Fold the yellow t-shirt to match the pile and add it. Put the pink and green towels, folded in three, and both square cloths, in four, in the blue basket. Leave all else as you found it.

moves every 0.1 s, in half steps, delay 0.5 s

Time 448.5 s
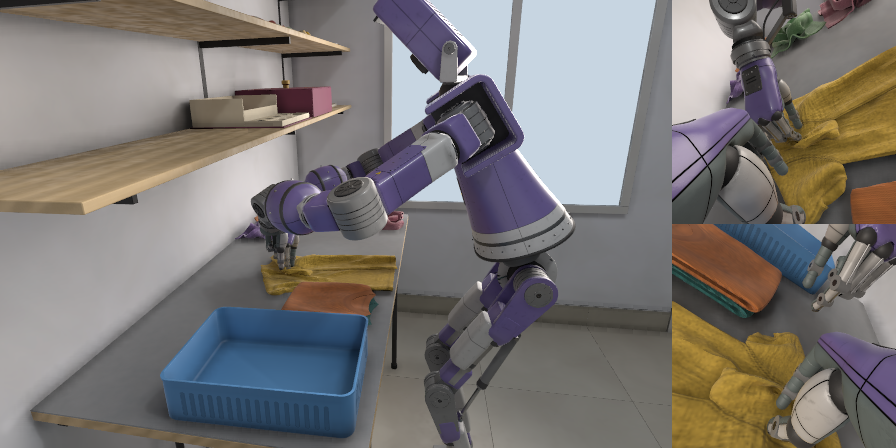C518 R460627559500600500468500405004t515533624i515561626m506544574r490540566e529563614 L458611526500600500514500401021t515479624i515428626m507457574r490460566e508552447

R568456493t500495500i500504500
R570466489t500498500i500502500
R568484482499498497500t500497500i500503500
R566498475498496499500
R571506468500494500500i500502500
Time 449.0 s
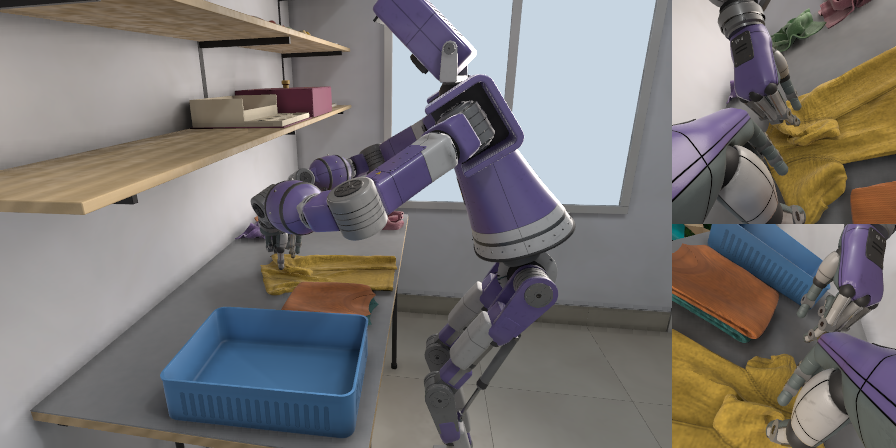C518 R468614557499600500468500405010t515529624i515565626m506544574r490540566e533559625 L458611526500600500514500401021t515479624i515428626m507457574r490460566e508552447

R575508461501494498500t500498500i500502500
R577508457501494498500t500499500
R580510454500494500500
R578512454498494499500i500501500e510518495
R571510455498494499500t501499500
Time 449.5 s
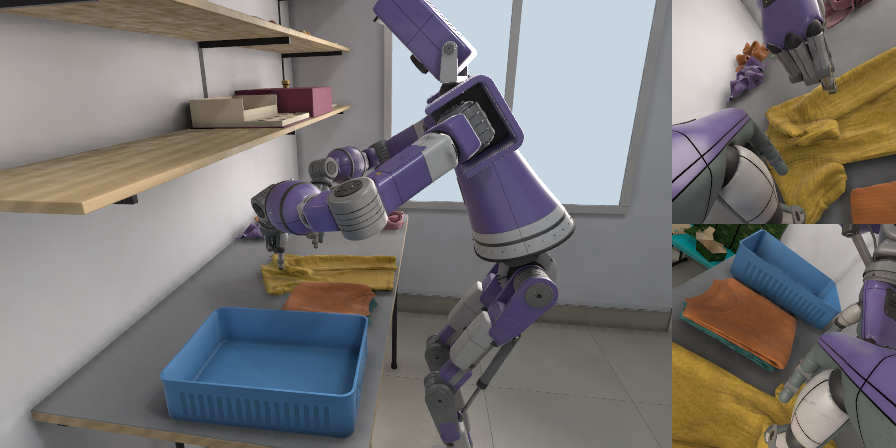C518 R486609553499600500469500405016t515525624i515568626m506544574r490540566e540560632 L458611526500600500514500401021t515479624i515428626m507457574r490460566e508552447

R566510458500494500500
R563510461500494500500t500498500i499501500
R552508468501494498500i500501500
R540506476500494500500
R524504487
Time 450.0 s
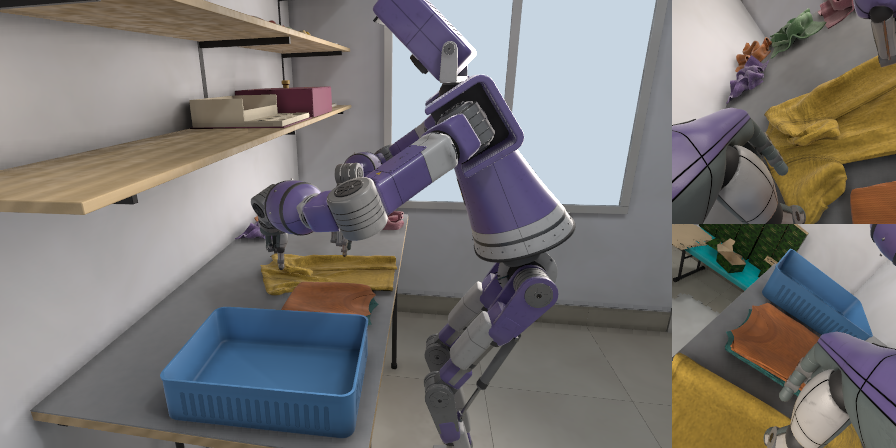C518 R507611541500600500474500403018t515524624i515570626m506544574r490540566e544565631 L458611526500600500514500401021t515479624i515428626m507457574r490460566e508552447

hold
hold
R498500499
R495500502
R474500512500502500500
